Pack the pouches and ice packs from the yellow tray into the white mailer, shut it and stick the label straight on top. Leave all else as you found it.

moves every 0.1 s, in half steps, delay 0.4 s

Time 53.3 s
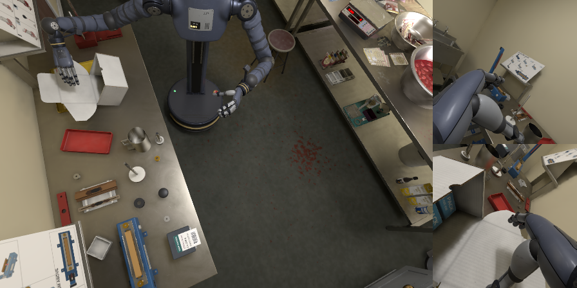C569 R348757431491599487539492408096t515477616i521617618m504618619r487618615l472613596e384745512 L531725382404517476482529594096t515512623i521394624m504394625r487393622l472396602e610761477

R527500475510500476500t501511507i500487507m500487507r500488507l500489508
R535500465513500468500r500487506l500488508
R537504463513500466500t500509504i500487504m500488503r500487504l500488507
R539504463513502466500t500512503i500489502m500488501r500489501l500491505
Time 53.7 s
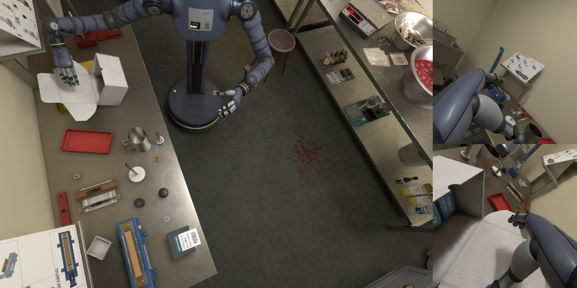C569 R349758430494599489539492408096t514477617i521616618m504617619r487618615l472612597e384745511 L531725382404517476482529594096t515512623i521394624m504394625r487393622l472396602e610761477

R539502465513502468500t500511502i500490501m500488500r500488500l500490504
R539504465515500468500t500508501i500487500m500488500r500488500l500490503
R539506463515500466500t500505500i500489500m500488500r500488500l500490502
R541508463513502466500t500511500i500489500m500488500r500488500l500492501
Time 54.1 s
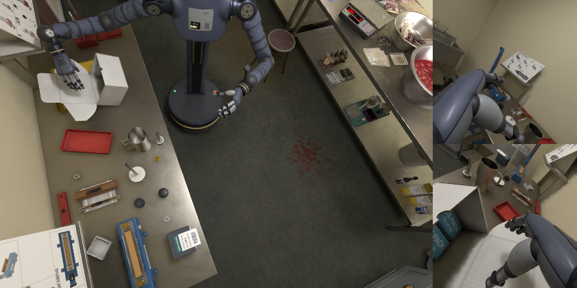C569 R357758422518598498537491407095t515490623i521599625m504601625r488601622l472597606e381741503 L531725382404517476482529594096t515512623i521394624m504394625r487393622l472396602e610761477

R541510465513502468500t500511500i500489500m500488500r500488500l500495500
R543514471513502470500t500511500i500495500m500495500r500495500l500496500
R542520477511500474500t500510500i500495500m500495500r500495500l500496500
R538532491506500486500t500501500m500499500
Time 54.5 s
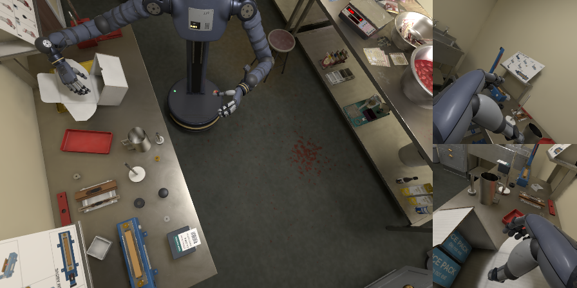C569 R366759415542591507534492406069t515501625i521585626m504585625r488586622l473584609e379738495 L531725382404517476482529594096t515512623i521394624m504394625r487393622l472396602e610761477

R532538501t500509499i500492499m500495499
R524534506t500504500i500499500m500499500
R518524506t500501500
R514520504t500501500
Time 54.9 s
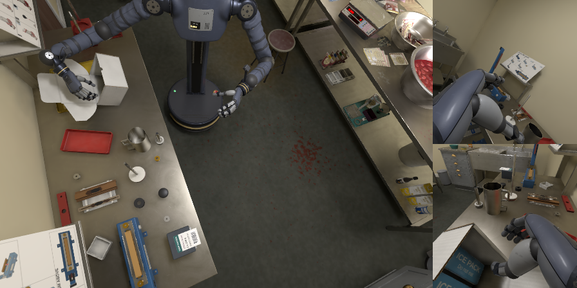C569 R376763410557581514533493406049t515513625i521577626m504577625r488578622l473579609e382741489 L531725382404517476482529594096t515512623i521394624m504394625r487393622l472396602e610761477

R514520504t500501500
R514520504
R512516504
R508510502
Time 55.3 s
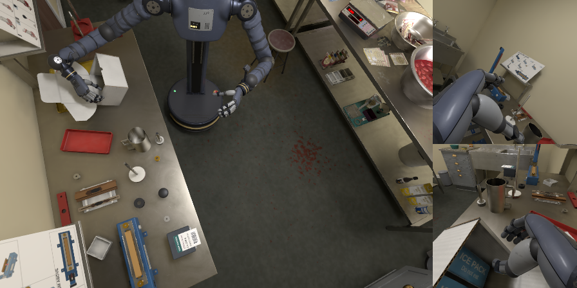C569 R380769411557581514532493406045t515516624i521576626m504576625r488577622l473579609e384745492 L531725382404517476482529594096t515512623i521394624m504394625r487393622l472396602e610761477

hold
hold
R500500500t500504500i500495500m500496500r500496500l500497500
Rt500505500m500495500r500495500l500496500
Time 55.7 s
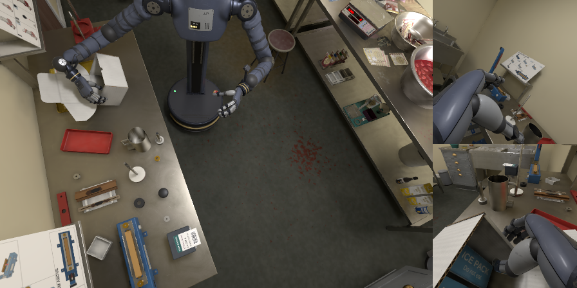C569 R382773412557581514532493406044t515517624i521576626m504576625r488577622l473579609e386748493 L531725382404517476482529594096t515512623i521394624m504394625r487393622l472396602e610761477

Rt500505500i500494500m500495500r500495500l500496500
Rt500504500i500494500m500495500r500495500l500496500
Rt500504500i500494500m500495500r500495500l500496500
Rt500504500i500494500m500495500r500495500l500495500
Rt500505500i500494500m500495500r500495500l500495500
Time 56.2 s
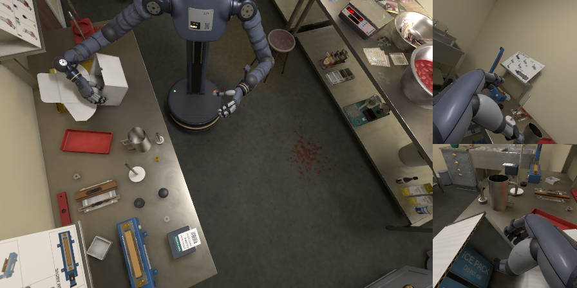C569 R382773412557581514532493406036t515521624i521572626m504572625r488573622l473576609e386748493 L531725382404517476482529594096t515512623i521394624m504394625r487393622l472396602e610761477

Rt500505500i500494500m500495500r500495500l500495500
Rt499505500i500494500m500495500r500495500l500495500
Rt499505500i500494500m500495500r500495500l500495500
Rt500505500i500499500m500495500r500495500l500495500
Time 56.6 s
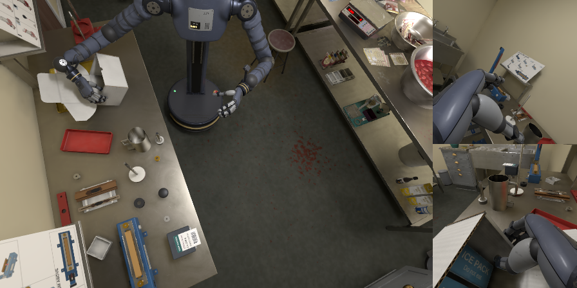C569 R382773412557581514532493406025t515526625i521565626m504566625r488567622l473570609e386748493 L531725382404517476482529594096t515512623i521394624m504394625r487393622l472396602e610761477

Rt500505500i500500499m500494500r500495500l500495500
Rt500505500m500499500r500497500l500495500
Rt500505500r500500499l500495500
Rt500505500l500495500
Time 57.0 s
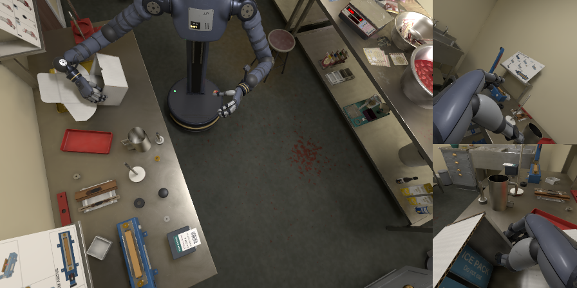C569 R382773412557581514532493406013t515532625i521560626m504561626r488561622l473564609e386748493 L531725382404517476482529594096t515512623i521394624m504394625r487393622l472396602e610761477

Rt501509497i500495499m500494498r500498499l500496500
Rt502518492i500489496m500491496
Rt503526487i499485494m500488495r501496498
Rr501495498
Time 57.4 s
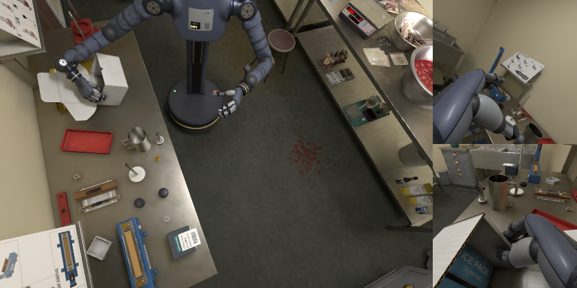C569 R382773412557581514532493406008t515537625i521560625m504560626r487559622l473558609e386747493 L531725382404517476482529594096t515512623i521394624m504394625r487393622l472396602e610761477

Rl500499500
Rr500497499
hold
hold
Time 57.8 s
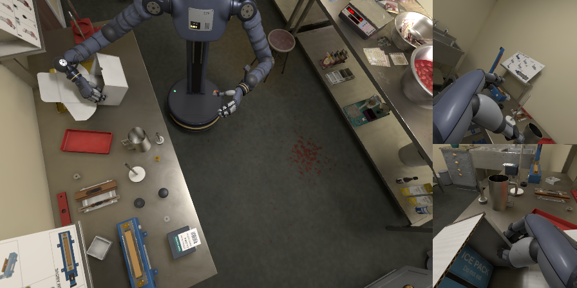C569 R382773412557581514533493406004t515539624i520558625m504558626r488559621l473554609e386748493 L531725382404517476482529594096t515512623i521394624m504394625r487393622l472396602e610761477

R504498502498500502500
R510496504496500508500e498500520
R518494508496502514500
R524494510494502518500
R530494513492500522500
R534494515489500526500
R536496517489500528500
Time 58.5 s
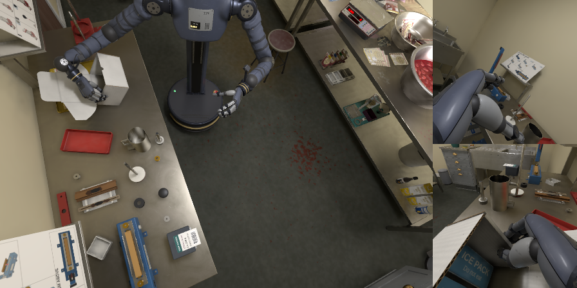C569 R384773412553584512533493406004t515539624i520558625m503558626r488559621l473554609e386748497 L531725382404517476482529594096t515512623i521394624m504394625r487393622l472396602e610761477

R536500517489500528500
R536502515489500526500
R536504515487500526500
R534506515487500526500
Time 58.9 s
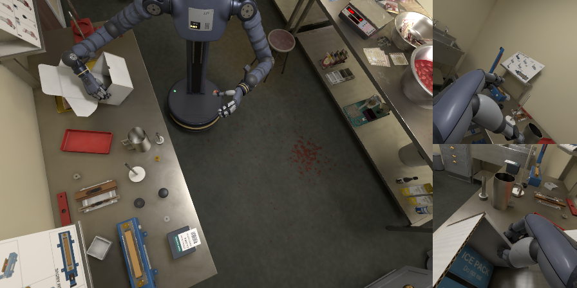C569 R390771415538592506534492406004t515539624i520558625m503558626r488559621l473554609e388751505 L531725382404517476482529594096t515512623i521394624m504394625r487393622l472396602e610761477

R534508515489500526500
R534510515489502526500
R534512515489502526500
R534512513489500528500
